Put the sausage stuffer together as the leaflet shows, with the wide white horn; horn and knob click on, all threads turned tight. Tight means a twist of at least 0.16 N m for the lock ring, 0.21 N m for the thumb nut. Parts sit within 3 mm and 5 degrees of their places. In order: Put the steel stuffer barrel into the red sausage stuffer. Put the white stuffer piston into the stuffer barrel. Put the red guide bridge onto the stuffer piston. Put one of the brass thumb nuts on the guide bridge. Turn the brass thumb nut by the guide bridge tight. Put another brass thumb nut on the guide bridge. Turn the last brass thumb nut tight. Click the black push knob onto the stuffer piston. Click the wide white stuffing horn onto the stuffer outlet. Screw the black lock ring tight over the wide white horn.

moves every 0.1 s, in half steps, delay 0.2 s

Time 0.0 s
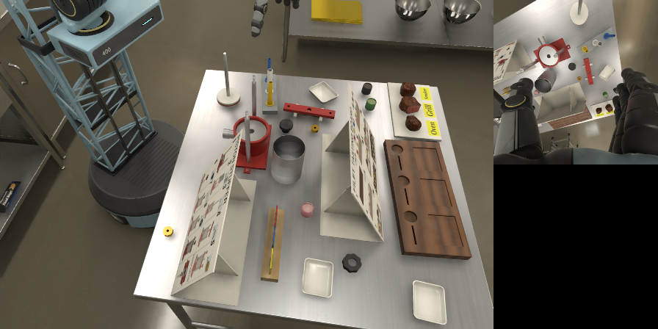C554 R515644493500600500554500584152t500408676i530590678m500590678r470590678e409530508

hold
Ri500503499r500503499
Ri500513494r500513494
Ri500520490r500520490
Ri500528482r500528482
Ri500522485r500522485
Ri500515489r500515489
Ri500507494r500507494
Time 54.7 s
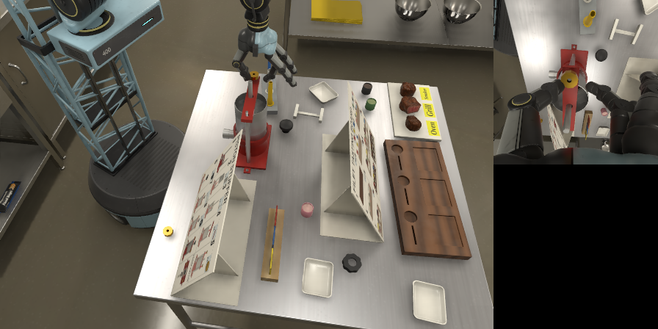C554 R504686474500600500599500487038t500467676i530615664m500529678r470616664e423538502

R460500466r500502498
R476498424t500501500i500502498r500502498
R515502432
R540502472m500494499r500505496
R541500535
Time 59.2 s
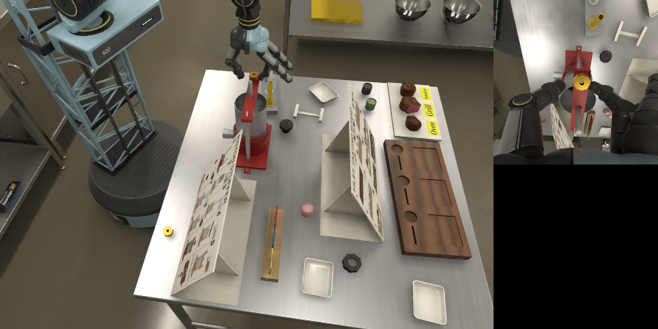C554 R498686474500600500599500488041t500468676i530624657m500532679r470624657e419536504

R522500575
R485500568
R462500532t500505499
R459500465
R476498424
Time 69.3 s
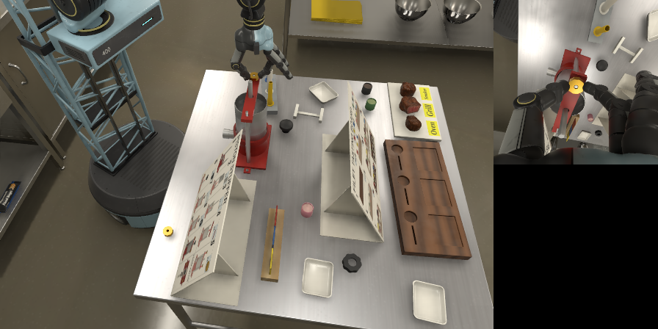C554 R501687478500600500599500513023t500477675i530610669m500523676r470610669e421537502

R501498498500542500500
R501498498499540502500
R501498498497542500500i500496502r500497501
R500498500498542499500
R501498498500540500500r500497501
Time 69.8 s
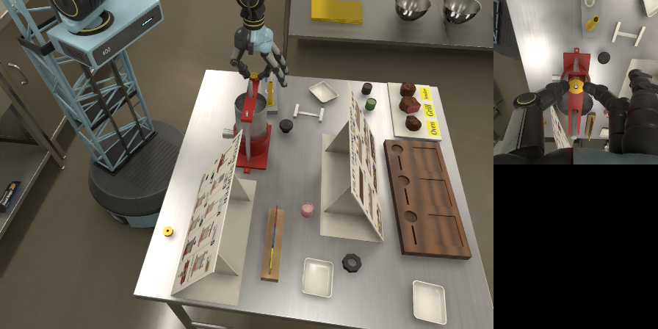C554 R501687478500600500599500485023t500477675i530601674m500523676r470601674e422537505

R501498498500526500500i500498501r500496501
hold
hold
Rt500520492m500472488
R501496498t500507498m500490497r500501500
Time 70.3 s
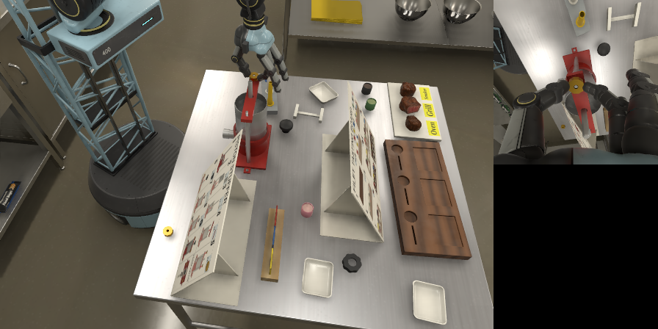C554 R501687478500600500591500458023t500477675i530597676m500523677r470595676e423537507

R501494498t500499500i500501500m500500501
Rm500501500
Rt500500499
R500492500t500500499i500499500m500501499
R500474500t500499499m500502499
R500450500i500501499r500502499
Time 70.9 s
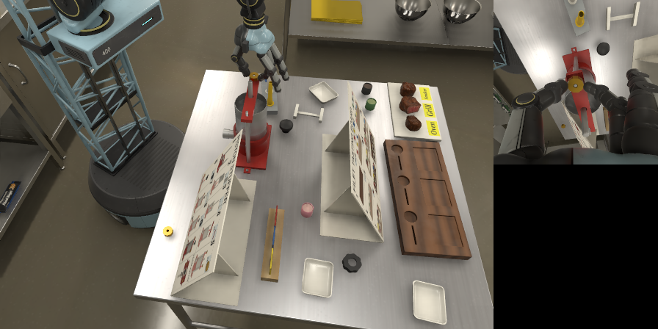C554 R501686478500600500591500458028t500473676i530598676m500525677r470596676e423537508

R495426494500502500500t500494500i500510495m500505500r500510495
R489412485500506500500t500492500i500517490m500508501r500519489
R475414460502512501500t500493501i500520487m500506502r500520488
R460428436502520501500i500516488m500504501r500517488
R448456415502526501500r500511491
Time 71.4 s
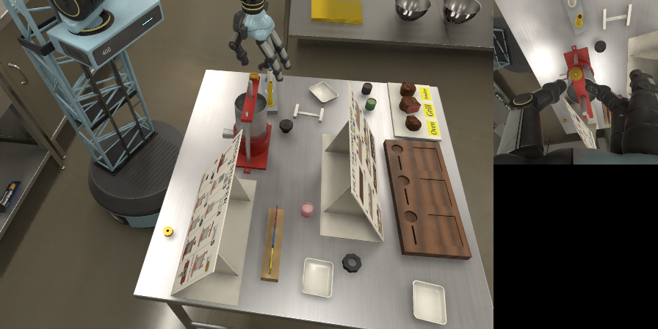C554 R500672476500600499590499456037t500469675i530606671m500529677r470604671e414532510

R441480408500530500500t500498500i500505495r500507494
R438500404499530502500i500505496r500505496
R438512404499532502500t500499500
R438520404499532502500
R440524405500532500500i500505496
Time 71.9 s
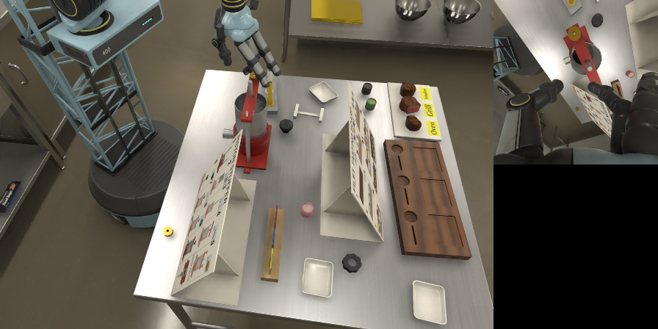C554 R489662459501600500579500439045t500465676i530618662m500533678r470623658e405529507

R440530405500530500500
R442534406500530500500
R441536408499532502500i500501499
R442538409499532502500
R442540409500530500500
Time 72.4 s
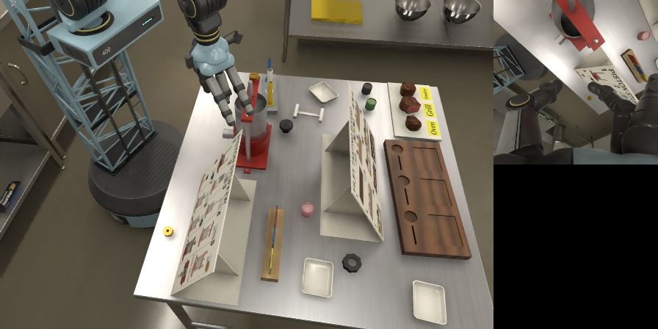C554 R472669432500600501557500418045t500464676i530624657m500533678r470625657e406531498

R441544411498530499500
R443548412497532500500
R446550414497532500500
R448554415498532499500
R446558417498530499500
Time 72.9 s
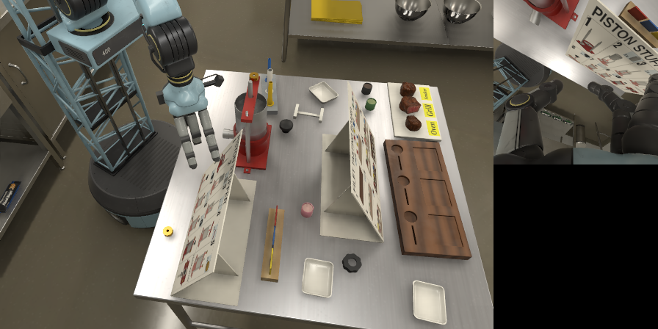C554 R458678411500600501535501406045t500464676i530625657m500533678r470625657e410537485

R447562420500530500500e523546440
R449568424500532500500e523550438
R454576427497532500500
R456580431497532500500
R462588440497530500500
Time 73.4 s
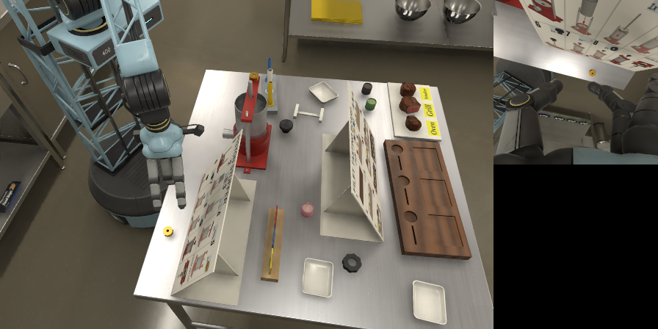C554 R443695388500600501505501400045t500464676i530625657m500533678r470625657e415548469

R467594447498530499500
R470600456498528499500
R477604464498526499500
R486604478497518500500
R494594488497510500500
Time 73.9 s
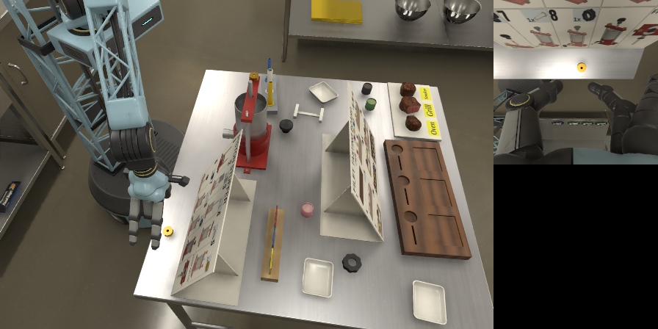C554 R433718373500600501478501403045t500464676i530625657m500533678r470625657e419565451

R497572498498504499500
R500548500
R502522501
R502506501
hold
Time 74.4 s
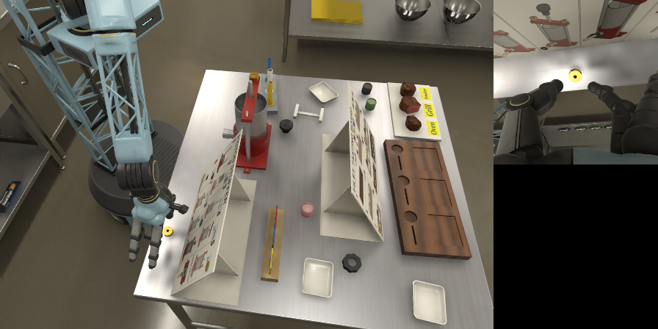C554 R431739369500600501468501405045t500464676i530625657m500533678r470625657e422579441

hold
hold
R500504500
R500510500
R500514500
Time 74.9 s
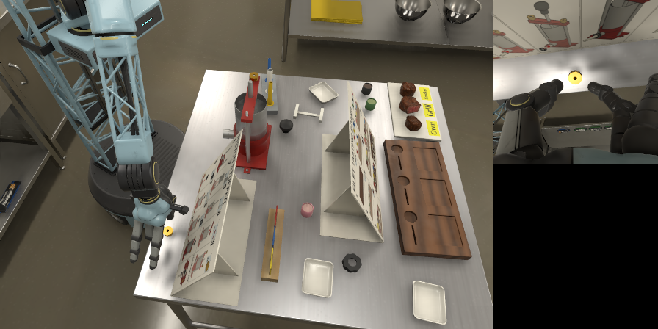C554 R431740369500600500469500405045t500464676i530625657m500533678r470625657e422580441

R500512500497498500500
R499510502
R499510502
R500512500
R501512498
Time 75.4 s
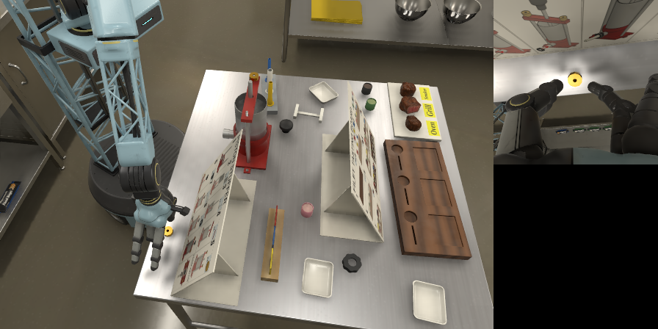C554 R431743370500600499470499405045t500464676i530625657m500533678r470625657e423581440

R500512500
R500512500t500502500m500499500
R500512500m500497500
R500512500t500507499i500496503m500490498r500496504
R499510502t500501500i500500499m500499500r500499500
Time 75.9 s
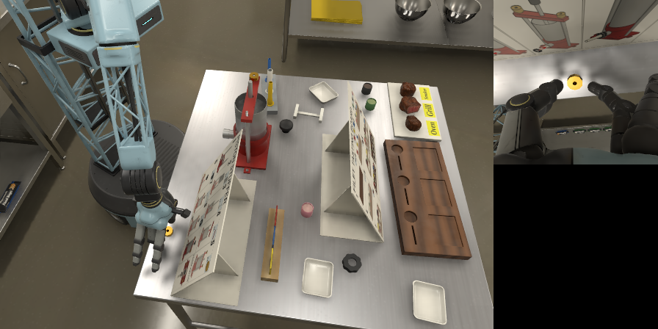C554 R431746369500600499470499405044t500465676i530625657m500533678r470625657e423584439

R499508502i500501499r500500499
R500506500r500502498
R500508500
R500508500
R500508500
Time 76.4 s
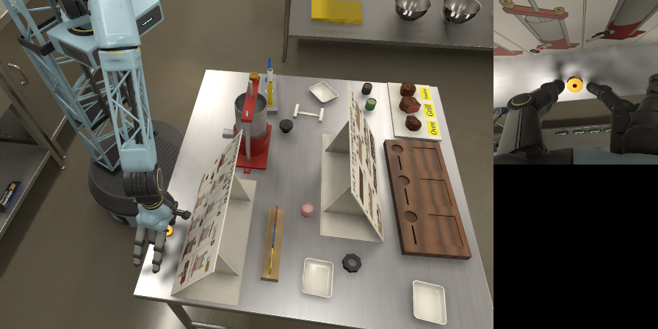C554 R431748369500600499470499405040t500467676i530625656m500531678r470624657e423585438

R502506501
R500500500
hold
hold
hold
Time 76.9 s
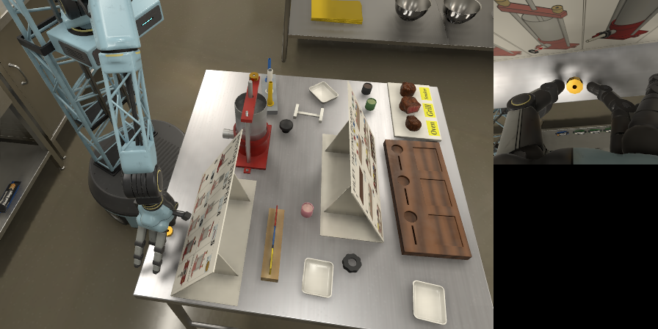C554 R431749369500600500470500405041t500467676i530625657m500531678r470625657e423586437

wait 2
R502498501t500503500m500497500
Rt500505500m500496500
hold
Rt500504500m500496500
Rt500504500m500496500
Rt500504500m500496500
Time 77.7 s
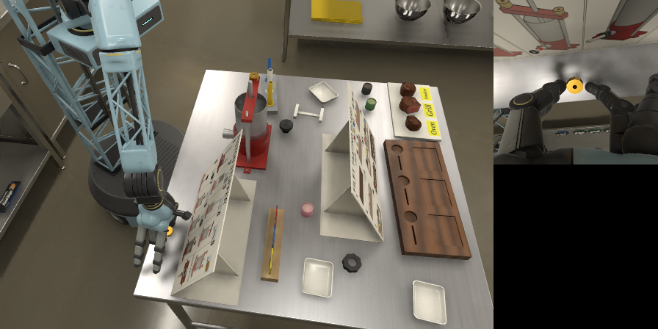C554 R431749369500600499470499405033t500471676i530625657m500527678r470625657e423586437

Rt500504500m500496500
R501498498t500499500m500501500
R501494498t500509497i500497503m500486495r500497503
R500490500t500519493i500493506m500471488r500493506
R500484500t500527488i500493506m500461480r500493506
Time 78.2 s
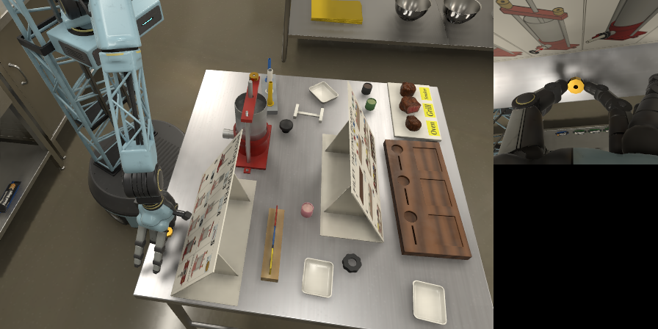C554 R431749369500600499470499405028t500473676i530625657m500525678r470625657e423586437

R500478500i500492506m500463482r500492506
R500476500t500526488i500492506m500462481r500492506
R499476502t500526489i500492506r500492506
R500480500i500492505r500492505
R500482500i500492505r500492505
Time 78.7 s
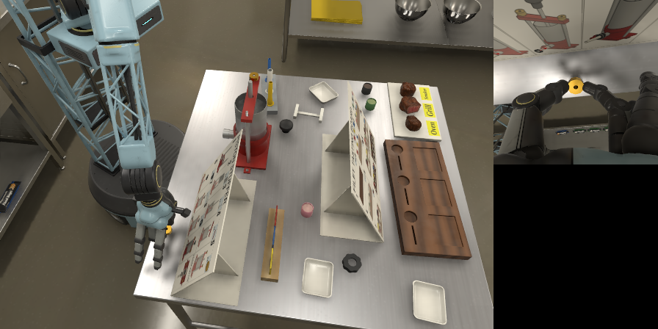C554 R431744369500600499469499405023t500476675i530614665m500522677r470614666e423583439

R500490500i500492505r500492505
Ri500492505r500492505
Ri500492504r500492504
hold
R500494500
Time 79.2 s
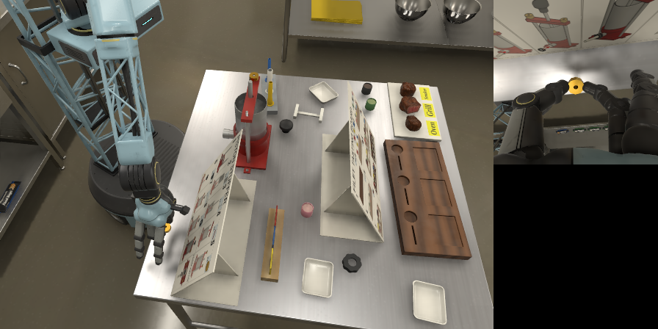C554 R431741369500600499469499405023t500476675i530602673m500522677r470602673e422580440

R502472501500498500500i500496502r500497501
R502444501500494500500
R505416504500484500500
R507400507501472498500
R511396513501464498500
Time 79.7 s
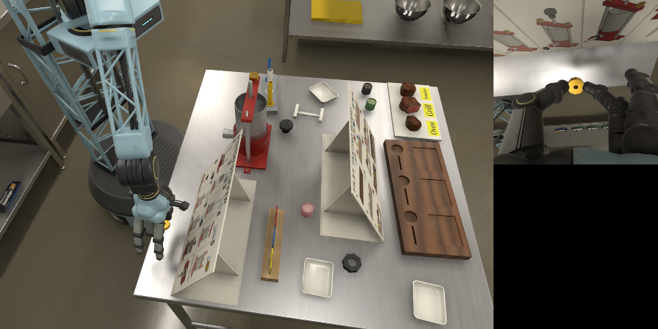C554 R432734369500600499472499404023t500476675i530595676m500522677r470596676e422577442

R514400515500462500500
R520406520500462500500
R524410525500460500500
R527412527500460500500
R533414533503460500500
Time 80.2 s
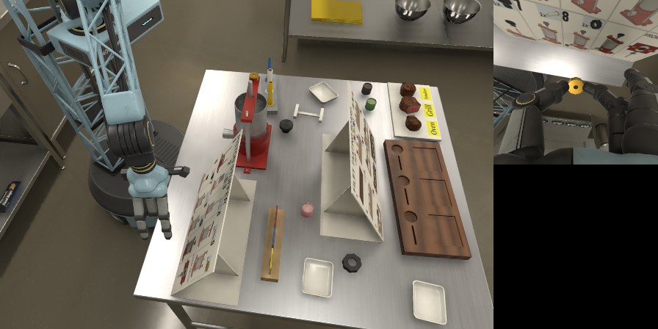C554 R435709373501600499504499400023t500476675i530594677m500522677r470595676e415560453

R541420539503460500500
R543424543500460500500
R547430548500462500500
R551436552501462498500
R556444555503460500500
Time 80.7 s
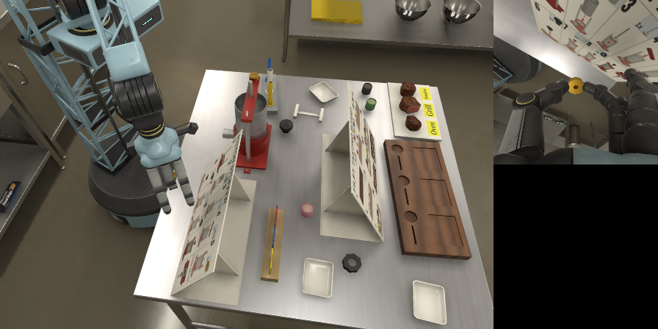C554 R444690382502600499536498407023t500476675i530594677m500522677r470595676e409547465

R558448556500460500500
R562456562501462498500
R562460564501462498500
R562466564503460500500
R564470566502460501500
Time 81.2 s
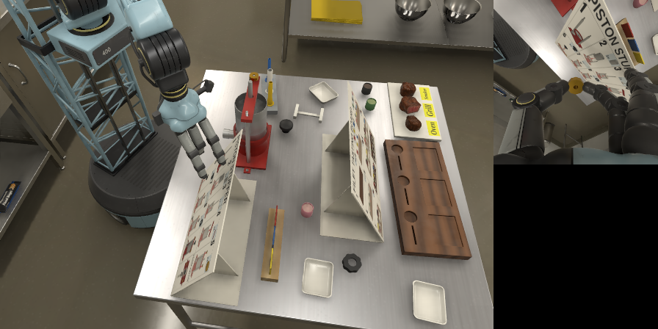C554 R460675398503600500568498427023t500476675i530594677m500522677r470595676e406539476

R567474568501460498500
R567476568501462498500
R565480567501462498500
R567486568501460498500
R570498570501460498500
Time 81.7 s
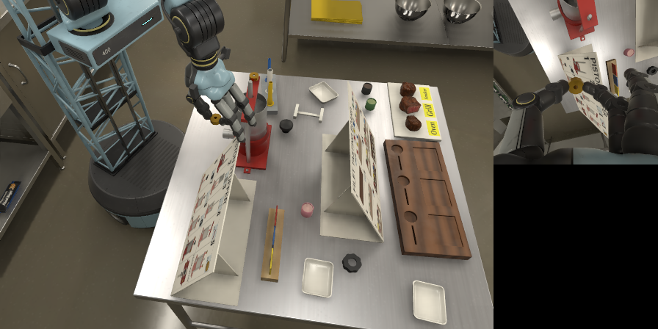C554 R476668415503600501589498455023t500476675i530594677m500522677r470595676e406536484

R569510569501462498500
R558538559502472501500
R544560544500482500500
R522562524501492498500
R507546510501496498500
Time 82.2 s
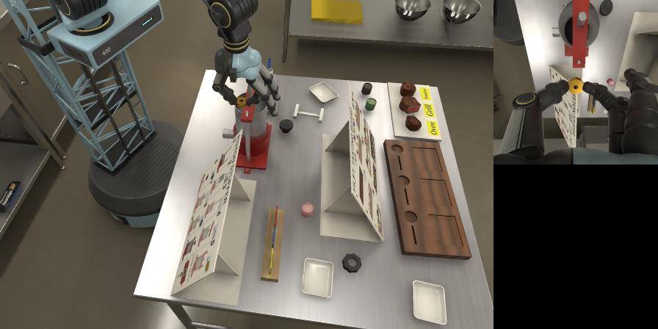C554 R492670430503600503598498482023t500476675i530594677m500522677r470595676e412538486

R498522499
hold
hold
hold
hold
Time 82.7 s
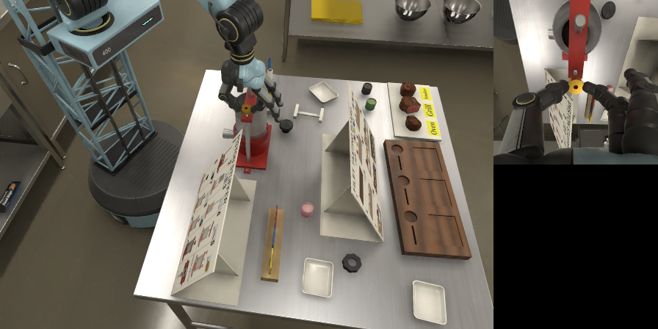C554 R495680433503600503599498487023t500476675i530594677m500522677r470595676e416541484

R502500501
R501502506
R500502510
R500504510498500499500
R500504510
R500504510
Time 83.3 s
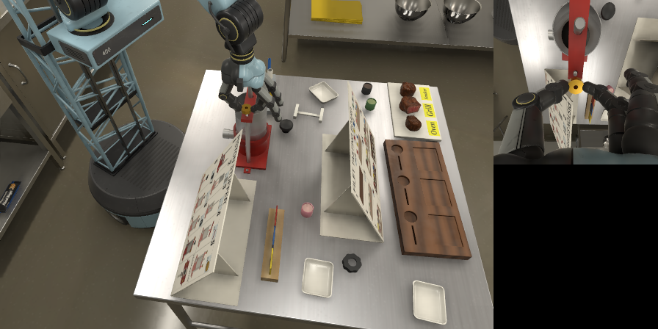C554 R495680434503600503599497487023t500476675i530594677m500522677r470595676e416541484

R500504510
R500504510
R500506507
R501508506
R500512503
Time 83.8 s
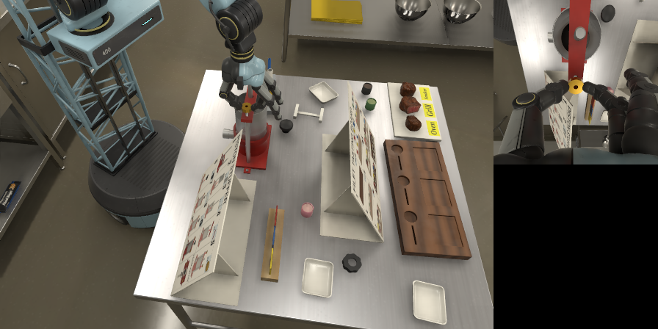C554 R495681436504600502599497487023t500476675i530594677m500522677r470595676e417541485

R500512500
R500510500
R500510500
R499508502
R500508500
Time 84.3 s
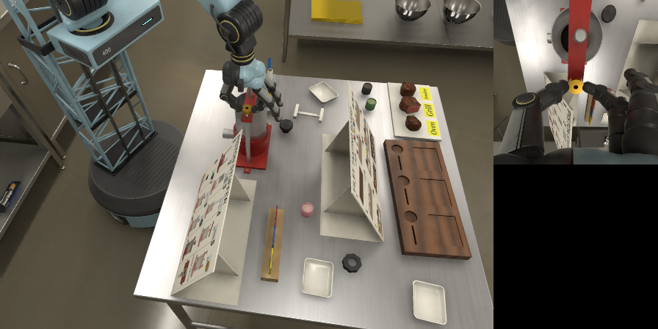C554 R495684437504600503599497486023t500476675i530594677m500522677r470595676e418542485

R500506500
R500506500
R500506500
hold
R500500500
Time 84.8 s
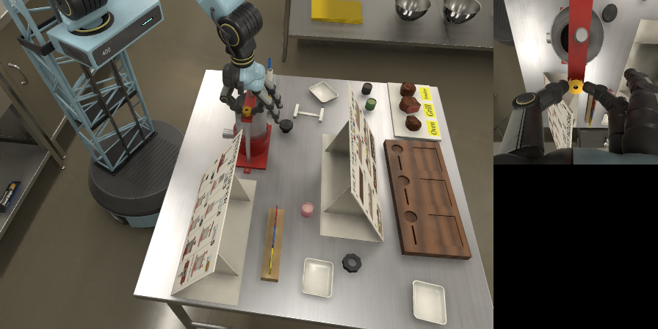C554 R495686437504600502599497487023t500476675i530594677m500522677r470595676e418542484

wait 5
Rt500522492m500467485
R500500503t500509497m500485495
Rt500499500m500499500
R500502500m500501500
R501502498498500503500
R502500494494500505500t500499500
R512500477495500506500t500498500m500501500
R519500467498500503500t500497500m500503500
R523500506t500498499
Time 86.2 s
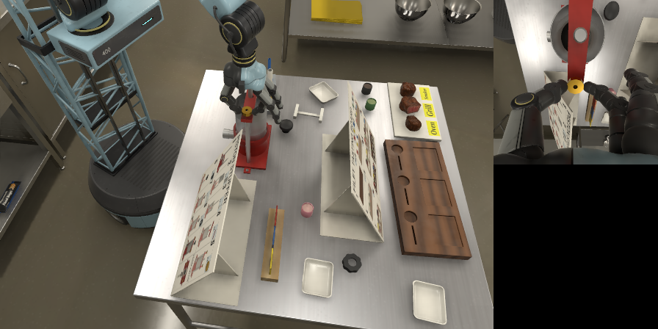C554 R495686437501600500599499487028t500473675i530594677m500524677r470595676e420542485

R514498559
R487498572t500503499
R464498533t500507498
R458500462t500503500i500510495m500501500r500510495
R477498422t500500501i500517491r500517491
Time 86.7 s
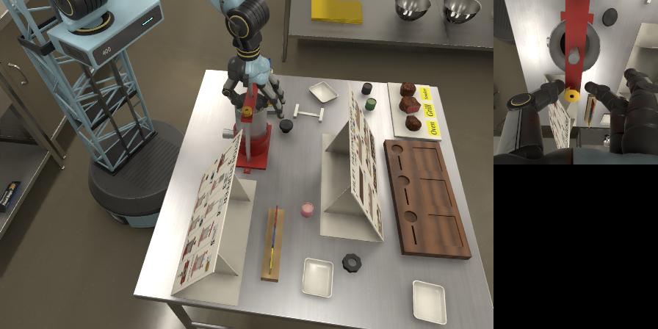C554 R497686442500600500599499487036t500468675i530594677m500527677r470595676e421542488

R513502433i500517490m500498500r500517490
R538502471i500514491m500494499r500513491
R541498535t500499500i500511492m500499500r500511492
R524498576i500510492r500510493
R487500569i500507494r500507495
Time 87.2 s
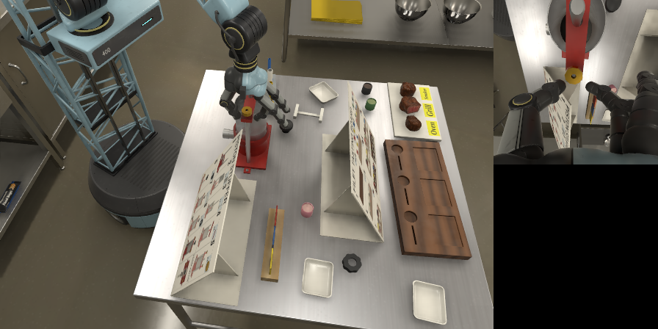C554 R497686432500600500599500487036t500469676i530614666m500529678r470614665e421544483

R463500530t500505499
R457500464i500503498r500501499
R476498424t500501500i500502498r500501499
R513502433
R540502472m500494499r500503497
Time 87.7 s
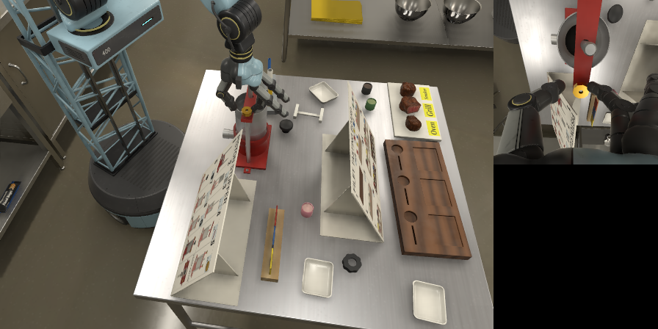C554 R492685438501600499599499487042t500468676i530623658m500534679r470622659e419541488

R541500535i500501499m500498500
R522498575
R485498568r500504496
R463498530
R457502467
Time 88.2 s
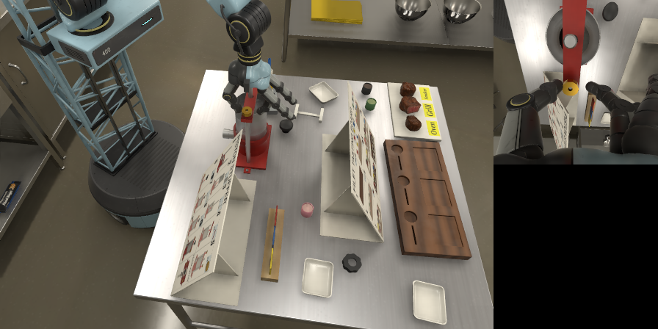C554 R498686440500600500599500487040t500465676i530624657m500529678r470622660e422543486

R478500425
R513502433m500498499r500503497
R538502471
R541498535r500504496
R524498576
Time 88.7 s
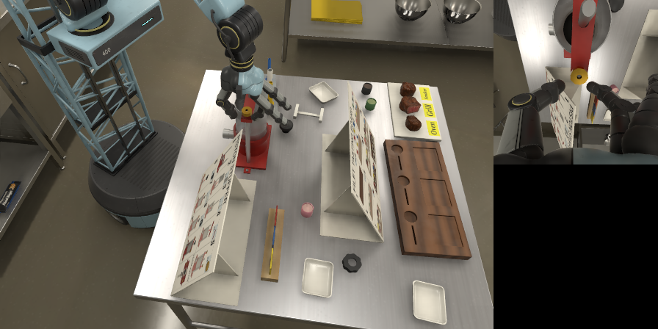C554 R493686432501600500599499487039t500468676i530624657m500531678r470622660e419543483

R485500568
R463500530t500505499
R459500465
R478498425t500501500
R513502433
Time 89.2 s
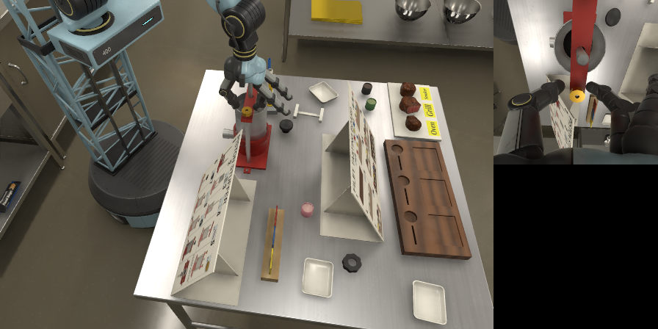C554 R494686442501600499599499487038t500468676i530624657m500529678r470621660e420541488

R538502471
R540500536
R524498576
R487498569
R463500530
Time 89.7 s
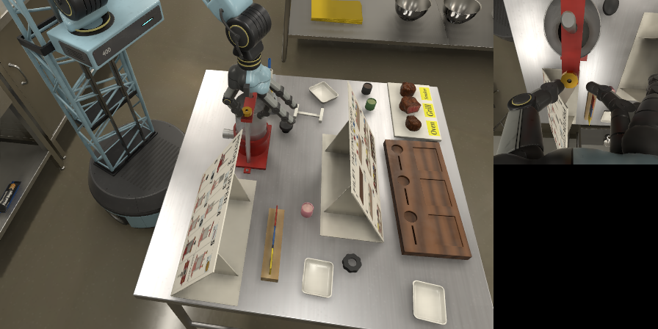C554 R498686434500600500599500487039t500467676i530624657m500530678r470621660e422544484

R456502466
R476498424
R513500433m500498500
R540502472m500494499
R541500535m500498500
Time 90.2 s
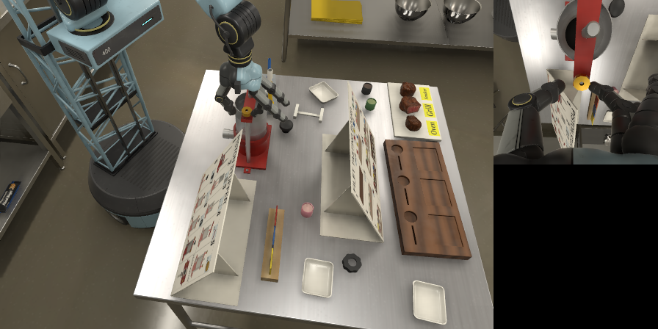C554 R492686433501600500599499487041t500468676i530624657m500532678r470621660e418542485

R524500576
R485498568
R463498530t500505499
R459500465
R476500424t500501500
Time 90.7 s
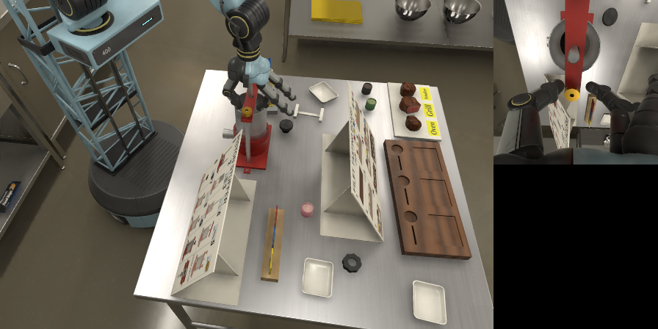C554 R496686443500600499599500487039t500467676i530624657m500529678r470621660e421542488

R513502433
R538502471
R542498538
R524500576
R485498568
